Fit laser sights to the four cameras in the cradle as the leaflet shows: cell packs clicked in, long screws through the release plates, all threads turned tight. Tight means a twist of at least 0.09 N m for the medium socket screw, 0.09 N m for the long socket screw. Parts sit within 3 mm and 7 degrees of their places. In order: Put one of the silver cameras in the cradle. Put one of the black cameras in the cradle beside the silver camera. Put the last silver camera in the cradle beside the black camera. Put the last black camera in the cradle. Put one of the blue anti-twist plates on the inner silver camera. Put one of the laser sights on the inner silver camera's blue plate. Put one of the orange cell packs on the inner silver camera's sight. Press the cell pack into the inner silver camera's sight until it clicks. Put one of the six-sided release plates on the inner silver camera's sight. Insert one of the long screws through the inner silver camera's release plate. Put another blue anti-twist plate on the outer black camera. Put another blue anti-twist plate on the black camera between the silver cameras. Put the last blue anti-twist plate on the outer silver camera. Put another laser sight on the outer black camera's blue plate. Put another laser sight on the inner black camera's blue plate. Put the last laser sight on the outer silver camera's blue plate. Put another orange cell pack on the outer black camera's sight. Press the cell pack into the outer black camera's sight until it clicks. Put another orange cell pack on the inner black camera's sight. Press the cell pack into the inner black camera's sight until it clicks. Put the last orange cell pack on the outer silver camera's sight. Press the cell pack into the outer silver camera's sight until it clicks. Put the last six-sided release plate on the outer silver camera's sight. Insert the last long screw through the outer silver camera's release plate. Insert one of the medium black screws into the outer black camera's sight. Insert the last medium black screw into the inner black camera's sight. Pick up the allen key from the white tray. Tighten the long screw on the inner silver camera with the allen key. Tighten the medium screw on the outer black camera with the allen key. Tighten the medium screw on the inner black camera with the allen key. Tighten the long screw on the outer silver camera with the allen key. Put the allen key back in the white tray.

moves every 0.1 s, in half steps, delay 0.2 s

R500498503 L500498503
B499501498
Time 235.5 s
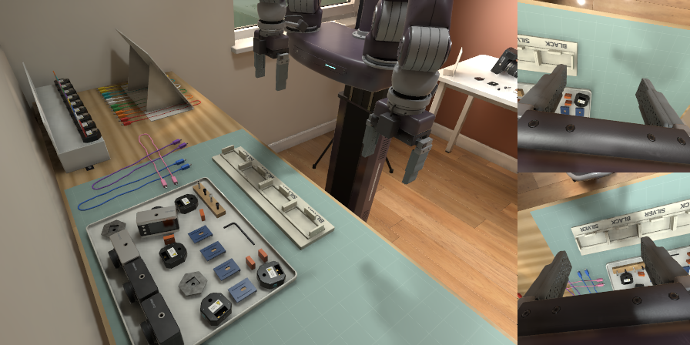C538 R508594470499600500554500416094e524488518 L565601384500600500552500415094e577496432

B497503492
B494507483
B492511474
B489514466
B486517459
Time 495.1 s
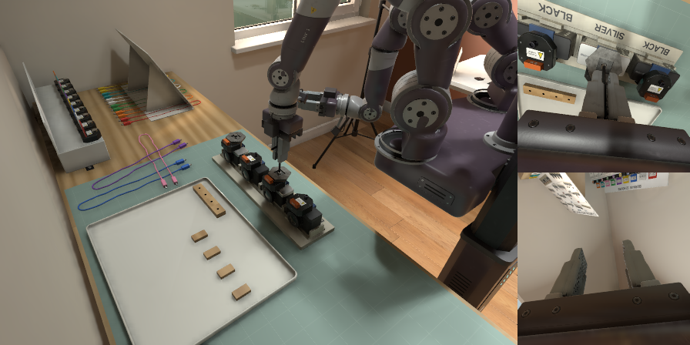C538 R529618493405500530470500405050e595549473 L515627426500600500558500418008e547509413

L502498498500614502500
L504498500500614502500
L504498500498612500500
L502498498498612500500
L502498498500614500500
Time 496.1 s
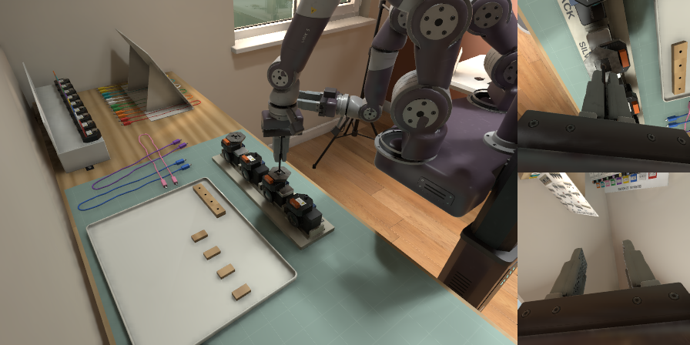C538 R529618493405500530470501405050e595549473 L515627426500600500400500500008e547509413

L502498500500614500500
L502498498500614502500
L502498498500608502500
L504498500500590500500
L504498500500568500500
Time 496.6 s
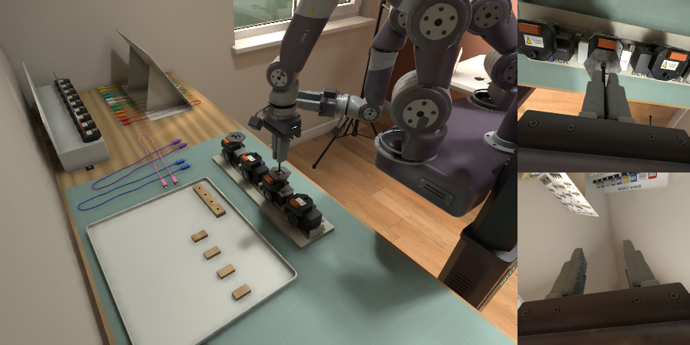C538 R529618493405500530470500405050e595549473 L515627426500600500454500589008e547509413

L502490498500538500500
L502484498500502500500
L504488500500452500500
L504494500500408500500
L502498500500388500500
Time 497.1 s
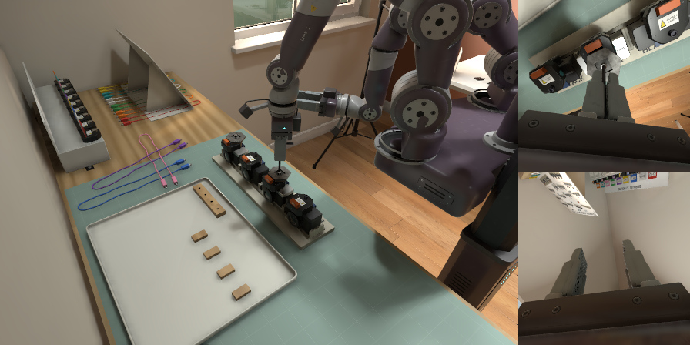C538 R529618493405500530470500405050e595549473 L515626426500600500502500600008e548509413

L502498500500386500500
L502498498500386500500
L502498498500386500500
L502498500500386500500
L502498500500386500500
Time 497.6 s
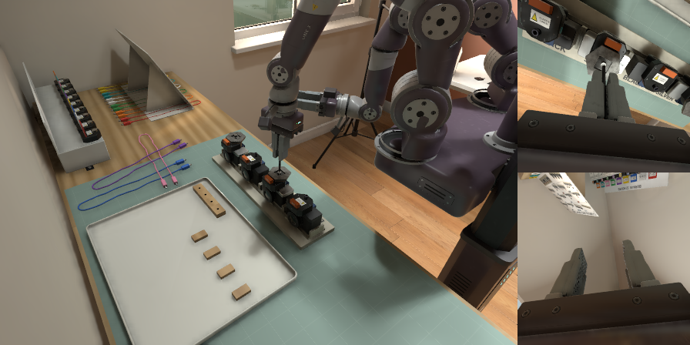C538 R529618493405500530470500405050e595549473 L515625426501600500417500556008e548508413

L502498500500386500500
L504498498500386500500
L504496498500386500500
L502496500500386500500
L502498500500386500500
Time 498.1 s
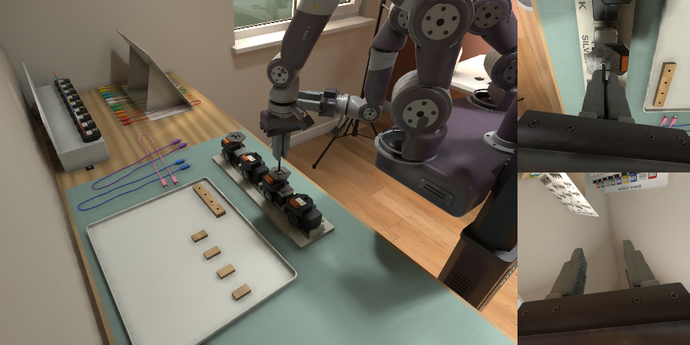C538 R529618493405500530470500405050e595549473 L515625426500600500413500451008e548508413

L502498500500386500500
L502498498500384500500
L504498498500386500500
L504498500500386502500
L502498500500386502500
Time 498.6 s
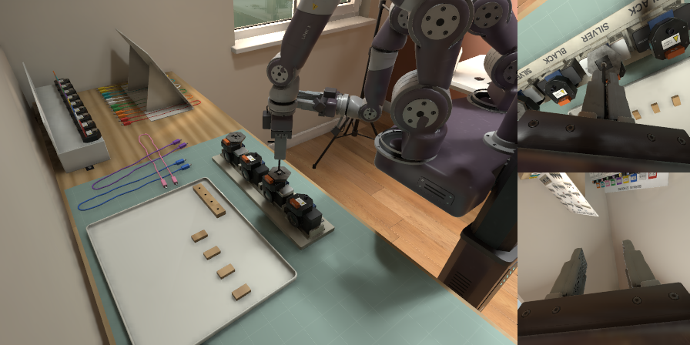C538 R529618493405500530470500405050e595549473 L515625426500600500504500400008e548508413

L502498500502386500500
L502498498502386500500
L502498498500386500500
L504498500500384500500
L504498500500386500500
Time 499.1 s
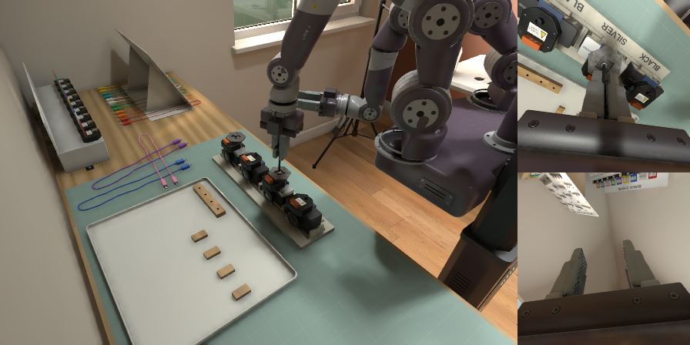C538 R529618493405500530470500405050e595549473 L515625426500600500591500458008e548508413

L504498500500396500500
L502498498500434500500
hold
hold
hold
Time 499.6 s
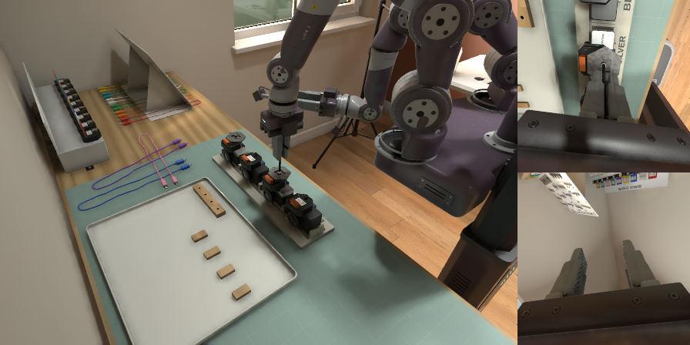C538 R529618493405500530470500405050e595549473 L515625426501600500587499549008e548508413

L504500502500500502500
L504502502
L504506500
L502508498
L502506498
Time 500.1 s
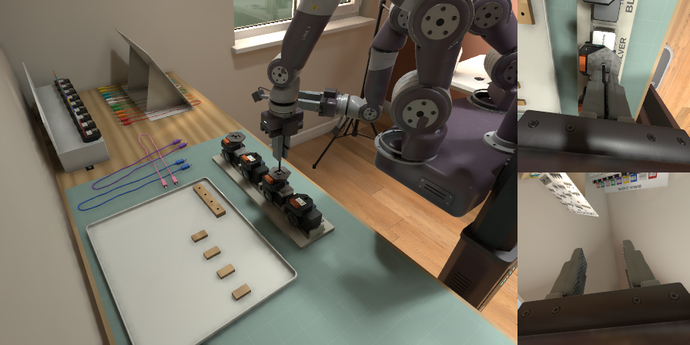C538 R529618493405500530470500405050e595549473 L515626426500600500586500550008e548509413

hold
hold
L504498500500526502500
L504496500500556500500
L502496498500584500500
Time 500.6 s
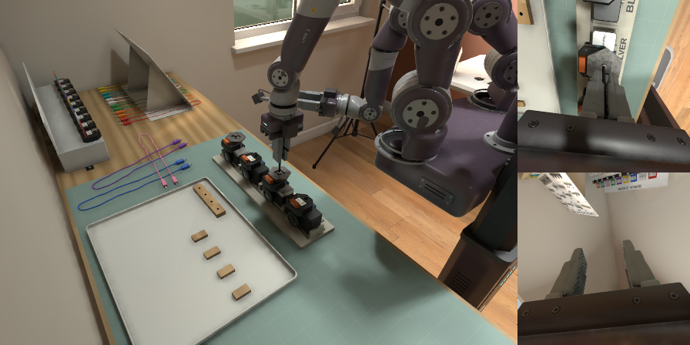C538 R529618493405500530470500405050e595549473 L515627426500600500588500548008e547509414

L502498498500602500500
L504498498500612500500
L504498500500614500500
L502498500500614500500
L502498500500610500500
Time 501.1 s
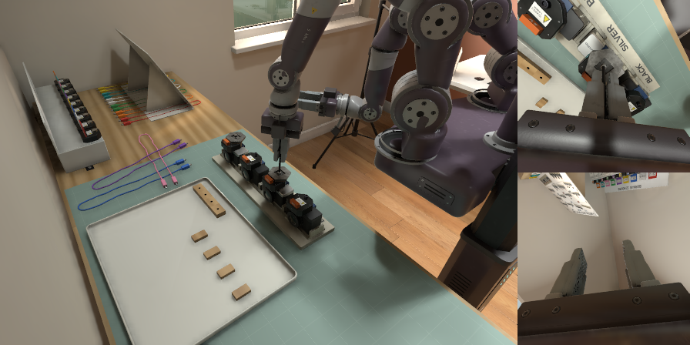C538 R529618493405500530470500405050e595549473 L515627426500600500592500461008e547509413

L502498498500580500500
L502498498500552500500
L502498500500540502500
L502498500500538502500
L504498498500538500500
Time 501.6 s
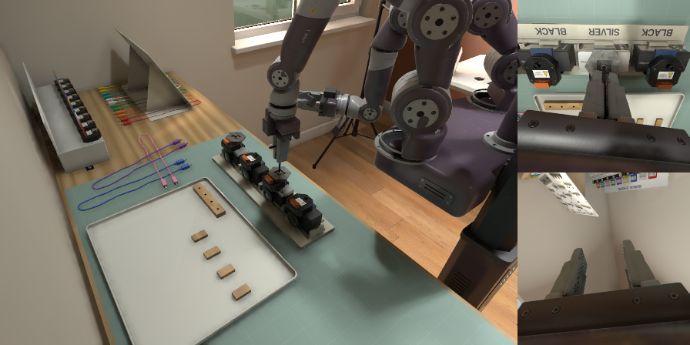C538 R529618493405500530470500405050e595549473 L515627426500600501538500407008e547509413

L504498498500542500500
L502498500500568500500
L502498500500596500500
L502498500500612500500
L504498498500614500500
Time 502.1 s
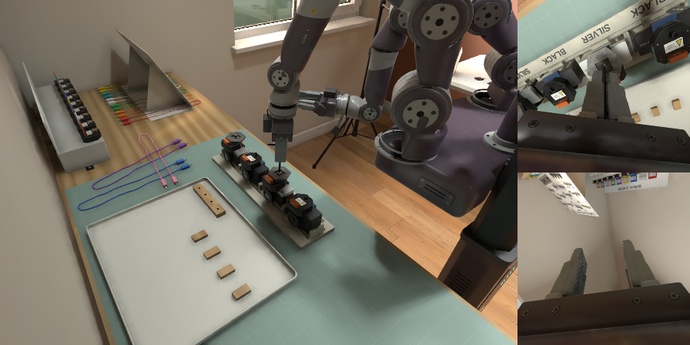C538 R529618493405500530470500405050e595549473 L515627426500600501486501401008e547509413

L504498498500614502500
L502498498500614502500
L502498500500614500500
L502498500500614500500
L502498500500614502500
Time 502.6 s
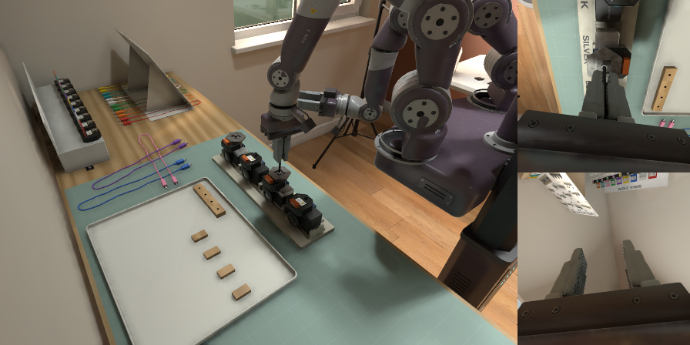C538 R529618493405500530470500405050e595549473 L515627426501600500406501467008e547509413

L502498500500612502500
L504498498500614500500
L502496498500614500500
L502496500500614500500
L502498500500608502500
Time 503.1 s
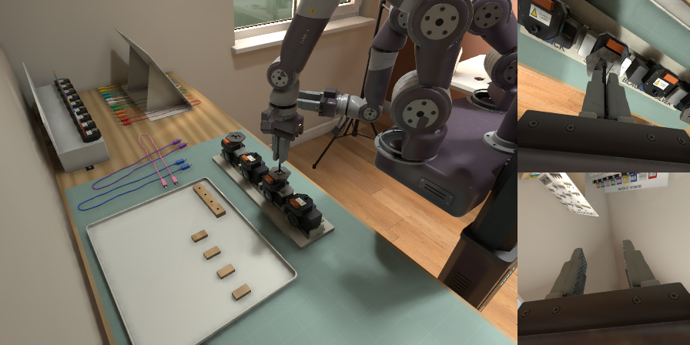C538 R529618493405500530470500405050e595549473 L515627426501600500427501568008e547510414

L504498498500574502500
L504498500500474500500
L502498500
hold
hold
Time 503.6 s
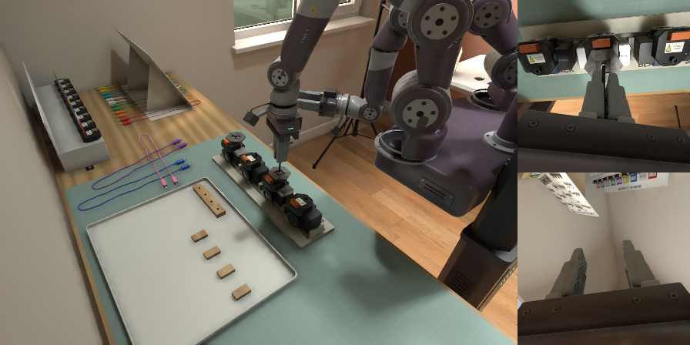C538 R529618493405500530470500405050e595549473 L515627426500600499462501592008e547510414

hold
L502498500500532500500
L502498500502560500500
L502498498502546500500
hold
hold
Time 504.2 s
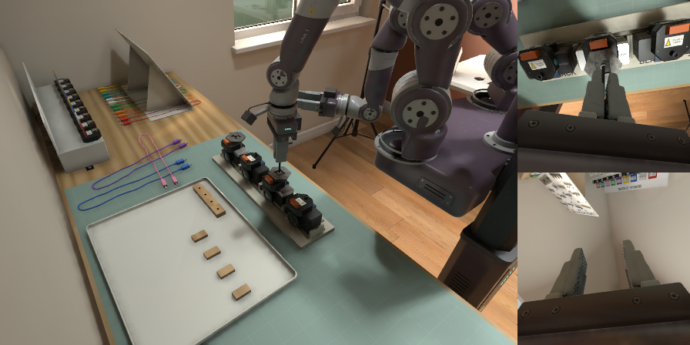C538 R529618493405500530470500405050e595549473 L515627426501600500482500598008e547510414

hold
L504496500500488502500
L504492500500476502500
L504480498500476500500
L504470497500474500500
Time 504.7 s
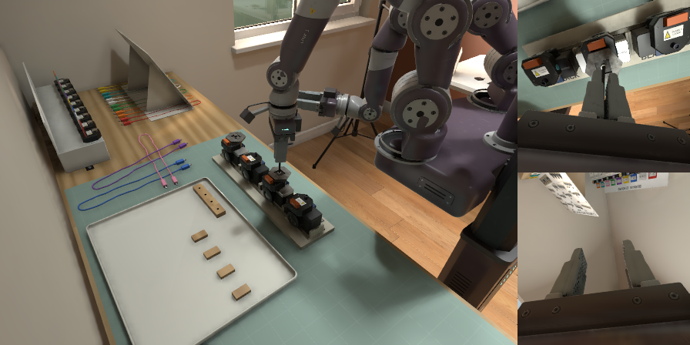C538 R529618493405500530470500405050e595549473 L515627426500600500485500599008e547510414

L509478491500448500500
L512492487500416500500
L512498485500396500500
L514500484500388500500
L514498482500386500500
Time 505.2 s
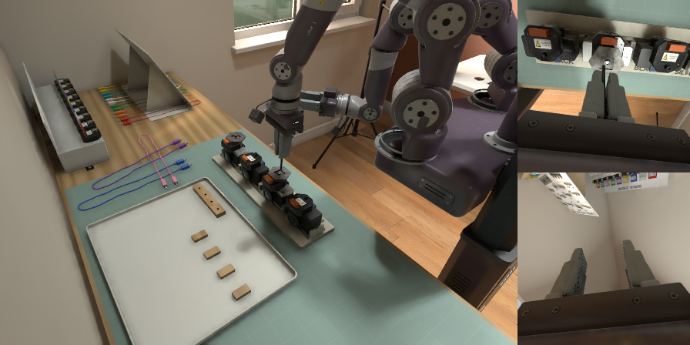C538 R529618493405500530470500405050e595549473 L516623425500600500442500582008e551507412

L514498484500386500500
L516498484500384500500
L514498484500386500500
L512498481500384500500
L514498482500384500500
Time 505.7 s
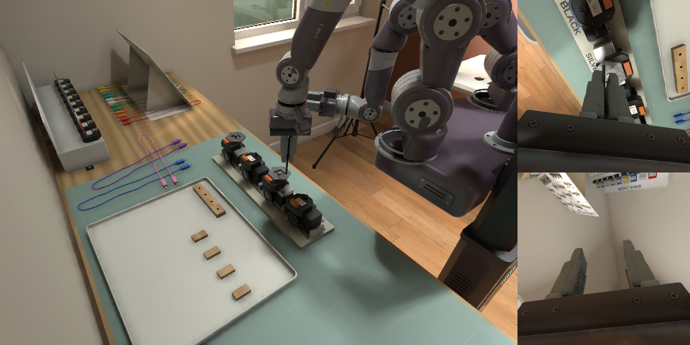C538 R529618493405500530470500405050e595549473 L519623420500600500401500487008e553506409

L514498484500384500500
L514498484500386500500
L514498484500386500500
L514498484500386500500
L516498484500386500500
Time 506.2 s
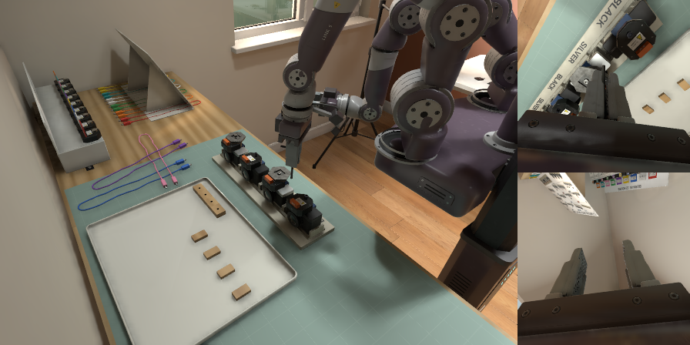C538 R529618493405500530470500405050e595549473 L522623415500600500468500405008e555505407

L516498482500384500500
L514498482500384500500
L514498484500386500500e501496494
L514498484500384500500
L512500483500384502500
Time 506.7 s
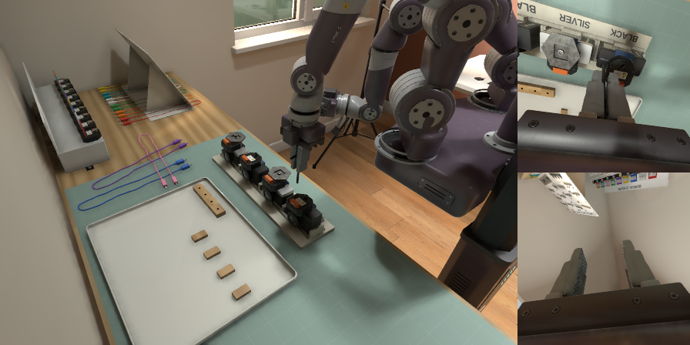C538 R529618493405500530470500405050e595549473 L526623411500600500570500429008e558504405

L514500484500384502500
L514498484500386500500
L514496484500388500500
L514498484500396500500
L510498487500420500500
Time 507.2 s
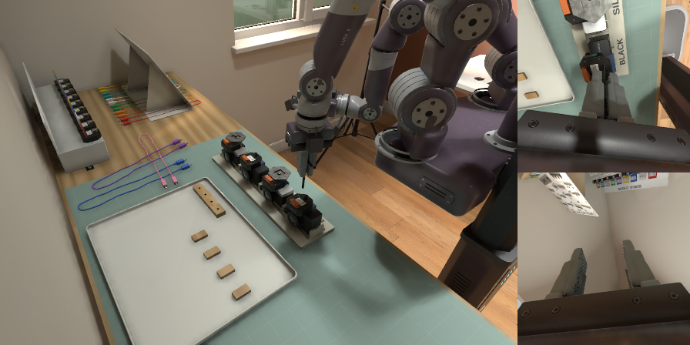C538 R529618493405500530470500405050e594549474 L529624406500600500595500532008e559503403

L507498493500448500500
L504498497498474500500
L504498498498492500500
hold
hold
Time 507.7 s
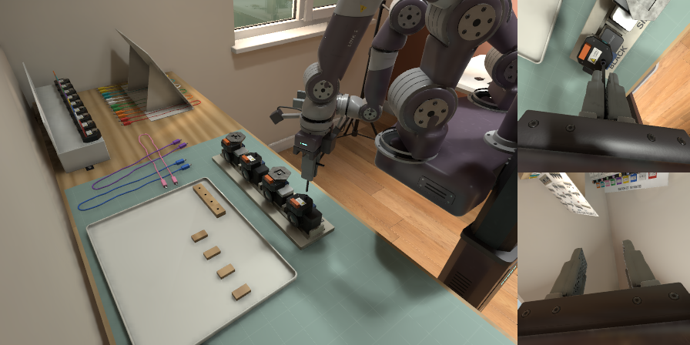C538 R529618493405500530470501405050e594549474 L531623403500600500556500583008e560503402

L502508500502492500500
L502516500502486500500
L502512498500490502500
L502506500500496502500
L502506500
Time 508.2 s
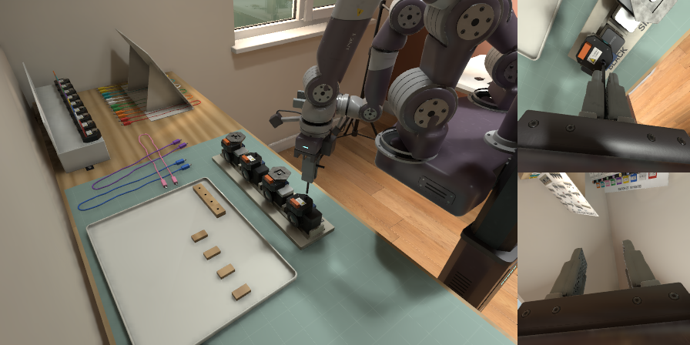C538 R529618493405500530470501405050e594549474 L531626403501600501550499586008e558504401

L502508500
hold
hold
L502500500
hold
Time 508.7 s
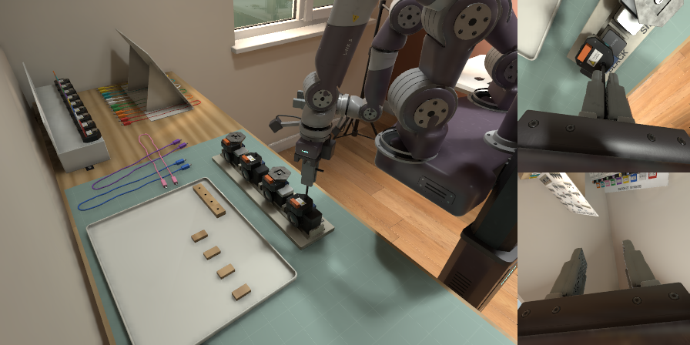C538 R529618493405500530470501405050e594549474 L531628403500600500549500587008e556505402

L502500498500504500500
L502498498500526500500
L502498500500552500500
L502498500500578500500
L502498500500600500500
L504498500500608500500
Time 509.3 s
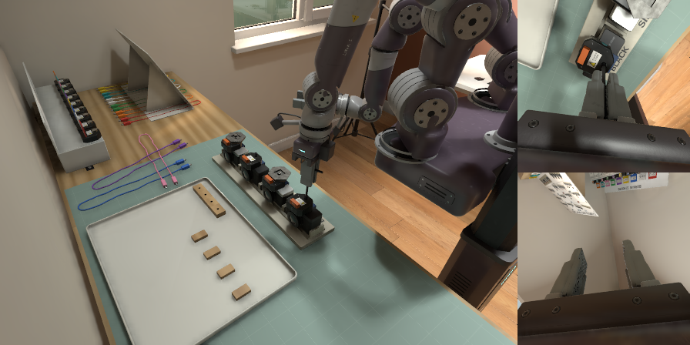C538 R529618493405500530470501405050e594549473 L531628403500600500565500576008e556505402

L504498500500610500500
L502498500500608500500
L502498498500608500500
L502498498500608500500
L502498500500608500500
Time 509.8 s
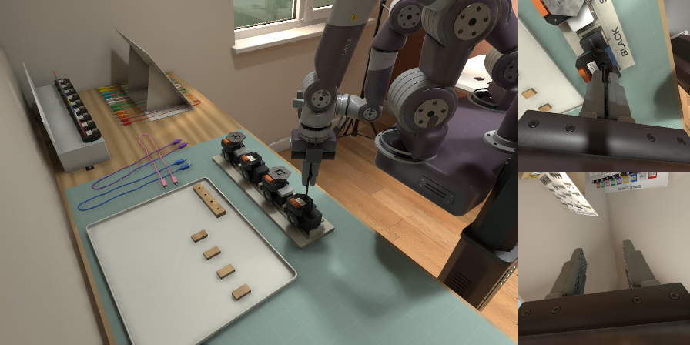C538 R529618493405500530470501405050e594549474 L531628403501600500599499485008e556505402

L502498500500610500500
L502498500500610500500
L504498498500610500500
L504498498500608500500
L502498500500606500500
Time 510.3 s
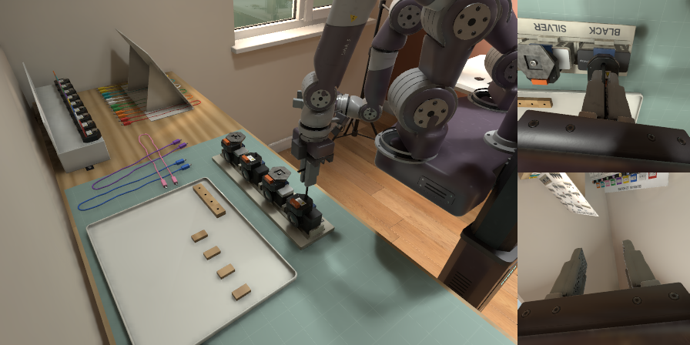C538 R529618493405500530470501405050e594549474 L531628403501600500536500407008e555505402

L502498500500610500500
L502498500500610500500
L502498500500608500500
L502498500500608502500
L502498498500610502500
